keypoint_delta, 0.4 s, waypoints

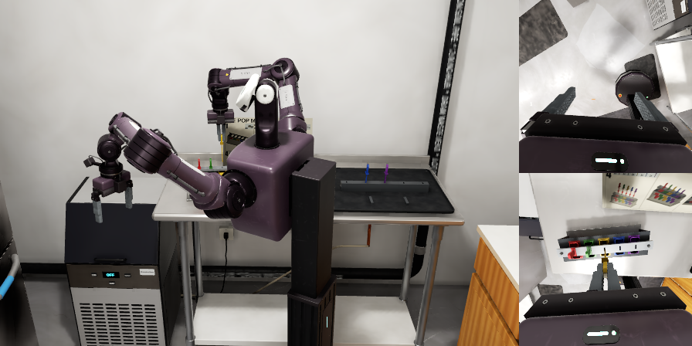R -160 800 2064, 1 100 -1, 99 -1 11, 6. L -446 783 1396, -4 100 -4, 54 6 84, 110. Base. Camera 1067, 0 42 91, 100 0 0

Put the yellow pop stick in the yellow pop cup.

R504506496506500501494500499 L504502500502500499498500501 B499499500
